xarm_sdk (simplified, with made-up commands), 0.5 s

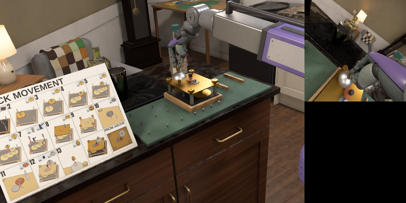R 718 336 165, 0 1 -100, 90 44 0, 1, tips 16 39 121, 23 55 121, 6 56 123, -8 30 73, -17 31 65. Base. Camera -412 626 599, 88 -13 -45, -21 -97 -12
arm.set_servo_cartesian([718.3, 336.3, 164.9, 179.7, -0.2, 116.3])
arm.set_gripper_position(13)
arm.move_thumb(15.6, 39.0, 121.0)
arm.move_index(23.2, 55.0, 121.2)
arm.move_middle(6.3, 55.9, 122.6)
arm.move_ring(-8.1, 29.9, 72.5)
arm.move_little(-17.2, 31.0, 64.9)
base.move(0.0, 0.0, 0.0)

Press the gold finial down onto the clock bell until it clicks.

arm.set_servo_cartesian([717.4, 335.6, 152.9, 180.0, 0.3, 116.3])
arm.set_gripper_position(0)
arm.move_thumb(15.6, 43.9, 118.9)
arm.move_index(23.1, 54.2, 121.5)
arm.move_middle(6.2, 51.9, 121.1)
arm.move_ring(-8.4, 29.7, 71.4)
arm.move_little(-16.4, 31.2, 65.7)
